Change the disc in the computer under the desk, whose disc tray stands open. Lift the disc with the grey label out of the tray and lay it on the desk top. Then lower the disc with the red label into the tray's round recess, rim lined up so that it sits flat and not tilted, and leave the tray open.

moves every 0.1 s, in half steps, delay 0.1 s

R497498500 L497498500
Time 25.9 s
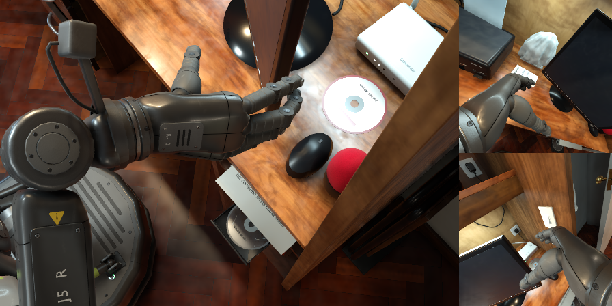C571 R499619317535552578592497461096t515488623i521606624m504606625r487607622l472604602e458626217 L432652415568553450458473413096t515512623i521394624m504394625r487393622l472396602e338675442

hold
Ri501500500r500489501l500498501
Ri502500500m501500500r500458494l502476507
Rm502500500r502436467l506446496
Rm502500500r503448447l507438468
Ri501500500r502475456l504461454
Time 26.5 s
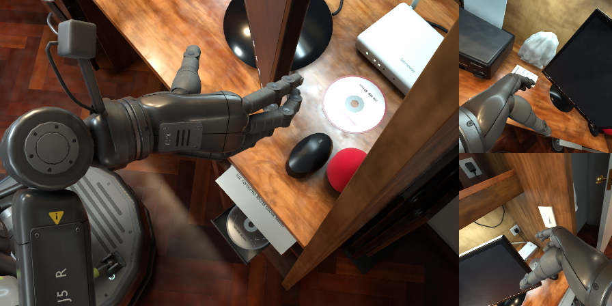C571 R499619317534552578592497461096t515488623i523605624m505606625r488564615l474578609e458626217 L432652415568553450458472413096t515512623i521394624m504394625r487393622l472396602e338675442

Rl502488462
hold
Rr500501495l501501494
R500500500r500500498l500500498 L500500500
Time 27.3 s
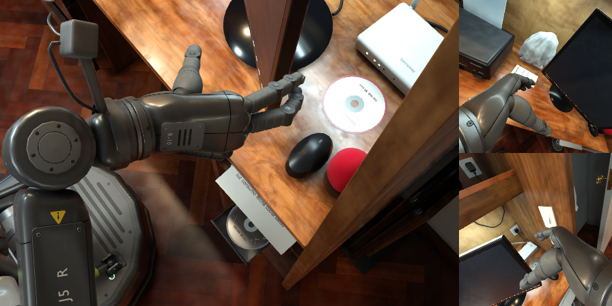C571 R500619317534552578592497461096t515488623i524605624m506606625r490539568l478539560e458625217 L433652415568553450458473413096t515512623i521394624m504394625r487393622l472396602e336674441

Rr500501499e497474490 Le472480482
Re497470490 Le469476481
Re495470491 L497500500e469474481
Re495468491 Le472474482
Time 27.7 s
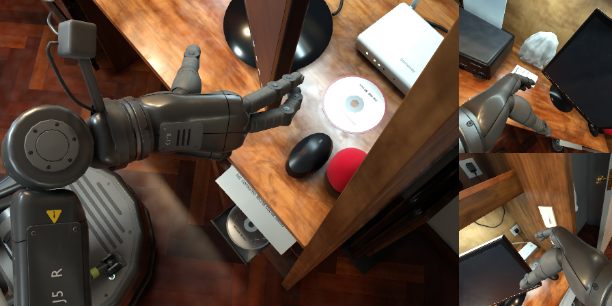C571 R499619317534552578592497461096t515488623i524605624m506606625r490540566l478539560e457618214 L432652415568553450458473413096t515512623i521394624m504394625r487393622l472396602e330669437

Re495468491 Le473474480
Re496470493 Le475474482
R499498498e498472494 L500498500e477474485
Re498476494 Le483478488
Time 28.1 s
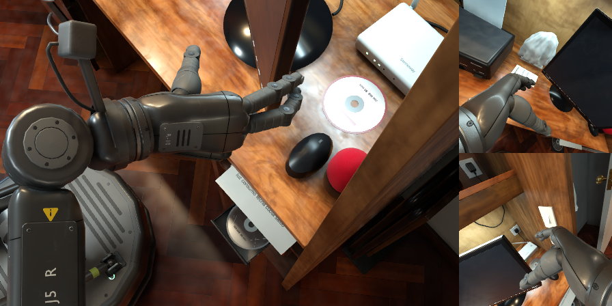C571 R499619317534552578592497461096t515488623i524605624m506606625r490540566l478539560e457613213 L432652415568553450458473413096t515512623i521394624m504394625r487393622l472396602e326665434

Re497480497 Le487484490
R498498501 L497498500
hold
hold
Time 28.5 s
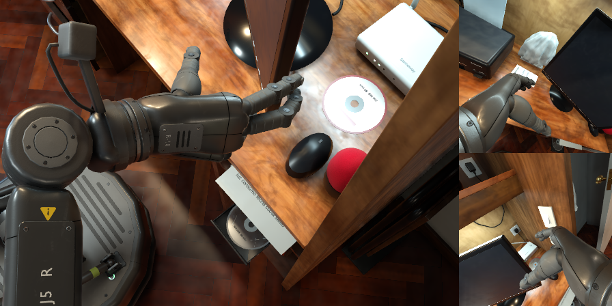C571 R499619317534552578592497461096t515488623i524605624m506606625r490540566l478539560e456609212 L432652414568553450458472413096t515512623i521394624m504394625r487393622l472396602e323661432

hold
hold
L500496500
hold
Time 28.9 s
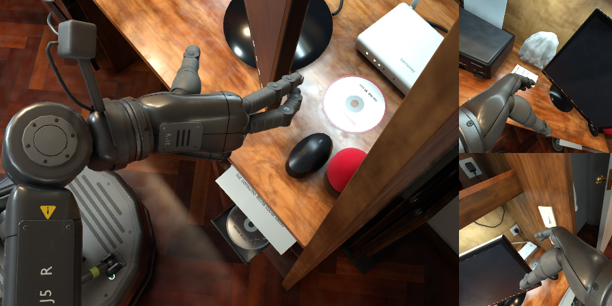C571 R499619317534552578592497461096t515488623i524605624m506606625r490540566l478539560e456609212 L432652414568553450458473413096t515512623i521394624m504394625r487393622l472396602e323661432

R502502499
R507516496498496501500
R516532494495492504500
R519544492494490505500
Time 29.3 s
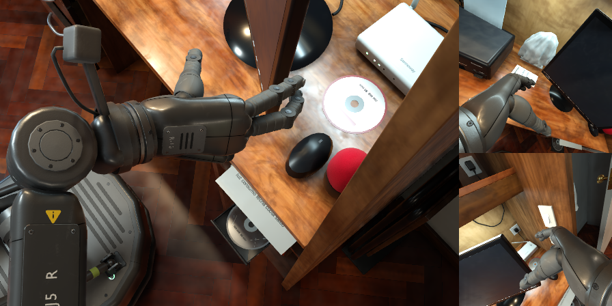C571 R500621316533553578593497463096t515488623i524605624m506606625r490540566l478539560e457611212 L432652415568553450458472413096t515512623i521394624m504394625r487393622l472396602e323661432

R521548491494490505500
R519556489495490507500
R518560488495492507500
R514570486494492505500
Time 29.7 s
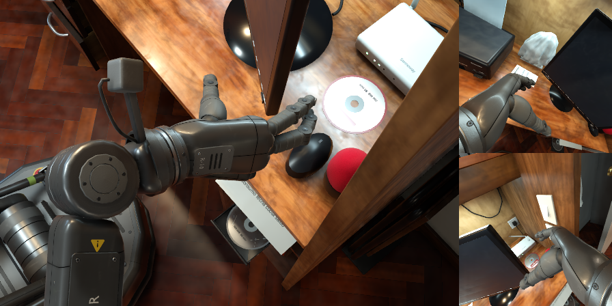C571 R504632314525557578595500470096t515488623i524605624m506606625r490540566l478539560e457623210 L432652414568553450458473413096t515512623i521394624m504394625r487393622l472396602e323661432

R513574484494490505500e486588496
R509584482494490505500
R505586481494492505500
R499594480493494504500
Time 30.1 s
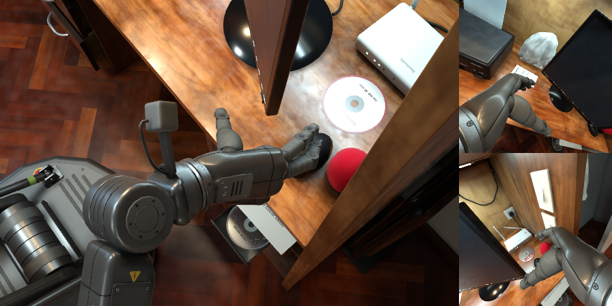C571 R506648311518561577597502476096t515488623i524605624m506606625r490540566l478539560e454642208 L432652414568553450458473413096t515512623i521394624m504394625r487393622l472396602e323661432

R495596478494494502500
R488602476496494501500e437582490
R481604474497496503500e429570486
R476604474e425562487
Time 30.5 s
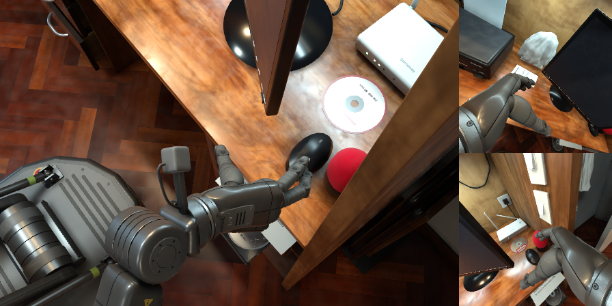C571 R505668306513564575598503480096t515488623i524605624m506606625r490540566l478539560e444660207 L432652414568553450458472413096t515512623i521394624m504394625r487393622l472396602e323661432

R473606473497500500500e417560491
R467610473e410554492
R464606472497502497500e407546494
R461610472
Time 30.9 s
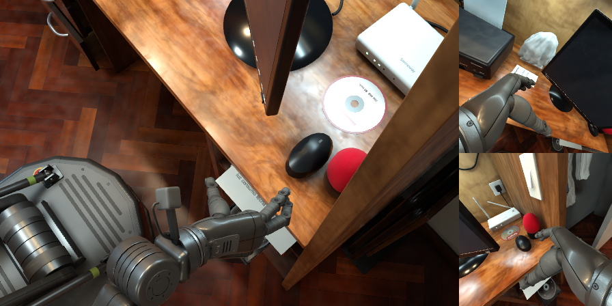C571 R499690301513565575598503480096t515488623i524605624m506606625r490540566l478539560e428672205 L432652414568553450458473413096t515512623i521394624m504394625r487393622l472396602e323661432

R463608474
R464610475499502498500
R465610477497502497500
R468608480
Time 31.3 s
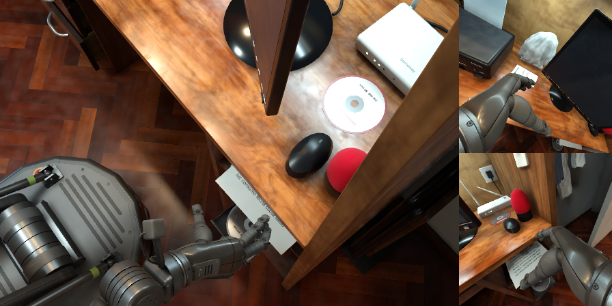C571 R492712295515566574598501479096t515488623i524605624m506606625r490540566l478539560e410680206 L432652414568553450458473413096t515512623i521394624m504394625r487393622l472396602e323661432

R469608481497500497500e438526523
R470610483e448526528
R473612486497502497500e453530534
R478610489497502497500e464534541
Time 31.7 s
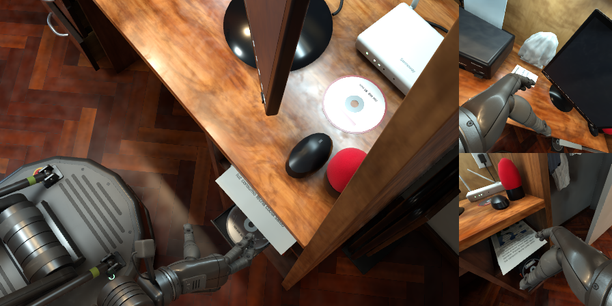C571 R485734291517566573598499479096t515488623i524605624m506606625r490540566l478539560e396686211 L432652414568553450458473413096t515512623i521394624m504394625r487393622l472396602e323661432

R482608494
R488606502496500498500
R494604508495500497500 L501500502
R503600516
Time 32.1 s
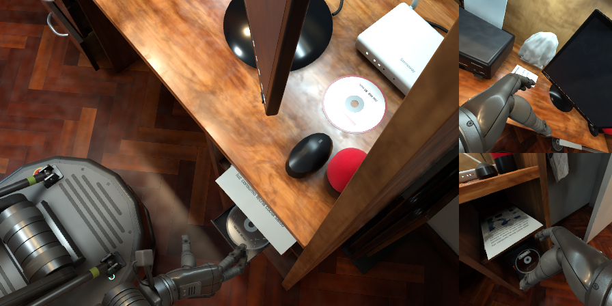C571 R482756291518567572598496478096t515488623i524605624m506606625r490540566l478539560e391693219 L432652414568553450458473413096t515512623i521394624m504394625r487393622l472396602e323661432

R511592519496500498500
R520582525
R527570527497500500500
R531558529497500500500
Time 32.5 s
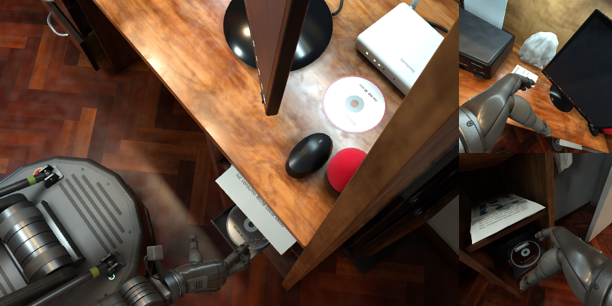C571 R485776296519569570598495479096t515488623i524605624m506606625r490540566l478539560e396703235 L432652415568553450458473413096t515512623i521394624m504394625r487393622l472396602e323661432

R533548527
R532536526
R528526521
R516514513
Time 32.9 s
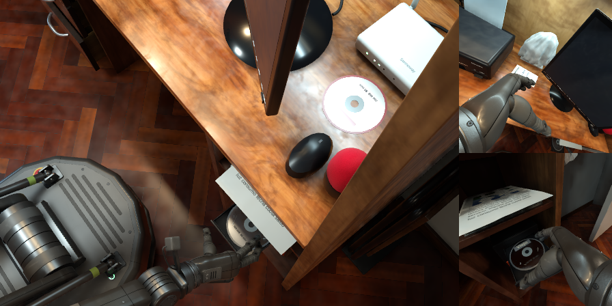C571 R491783300519569570598494479096t515488623i524605624m506606625r490540566l478539560e402706242 L432652415568553450458473413096t515512623i521394624m504394625r487393622l472396602e323661432

hold
hold
hold
hold
R510504510
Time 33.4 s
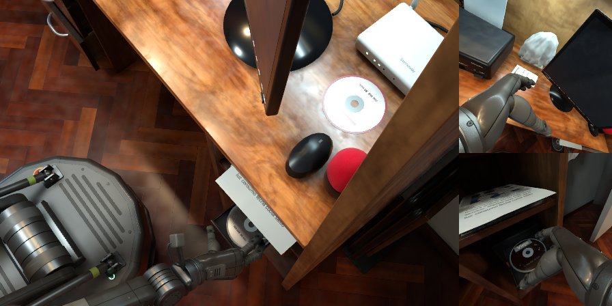C571 R492785301519569570598494479096t515488623i524605624m506606625r490540566l478539560e404707244 L432652415568553450458473413096t515512623i521394624m504394625r487393622l472396602e323661432

R522508518
R529512525
R530512524
R530514527
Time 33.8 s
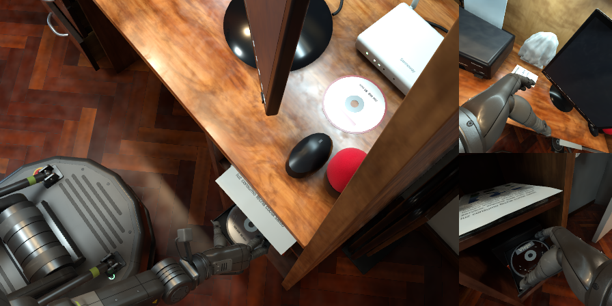C571 R497787306519569570598494479096t515488623i524605624m506606625r490540566l478539560e410708249 L432652415568553450458473413096t515512623i521394624m504394625r487393622l472396602e323661432

R528516524
R520522517
R510524510
R501522502
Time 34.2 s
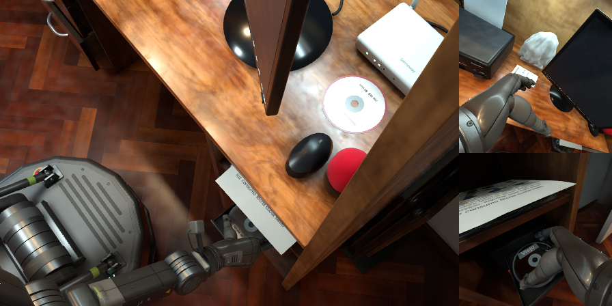C571 R501791309519569570598494479096t515488623i524605624m506606625r490540566l478539560e415709254 L432652415568553450458472413096t515512623i521394624m504394625r487393622l472396602e323661432

R497518497
R496516495
R493518495498502501500
hold
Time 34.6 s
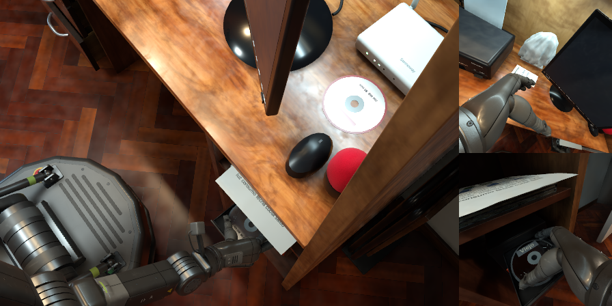C571 R501793309520569570597493479096t517487623i524605624m508606625r490540566l478539560e418709258 L432652415569553450458473413096t515512623i521394624m504394625r487393622l472396602e323661432

R495514497t497503501i500494501m497497500
Rt496509501i500489501m497490500
Rt496512502i500487501m497487501
Ri500495500m497486501
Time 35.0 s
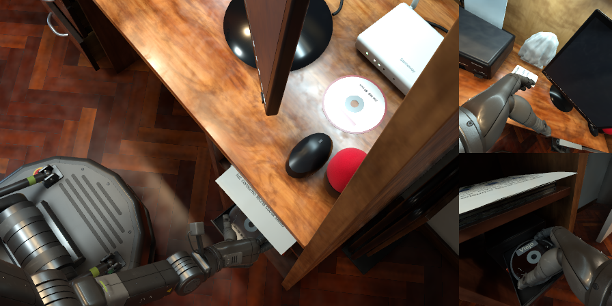C571 R501794309520569570597493478096t520488623i524597626m510606624r490540566l478539560e418709259 L432652415569553450458473413096t515512623i521394624m504394625r487393622l472396602e323661432

Rt495510501i500496500m497486501
Rt495508501m497498501
Rt495503501i500501500m496497501
Rt495508502i500499500m496495501r500500499l501500499
Rt495513502i500497500m496491501r500500497l501500497
